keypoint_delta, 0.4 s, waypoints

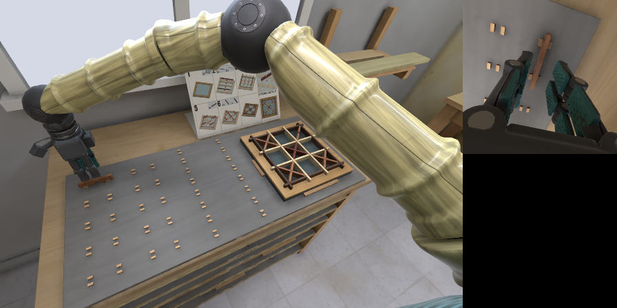R -392 539 419, 0 100 0, -44 0 90, 30. Base. Camera 621, 6 72 69, 100 -8 0

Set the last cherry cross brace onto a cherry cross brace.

R500543500 B500500500
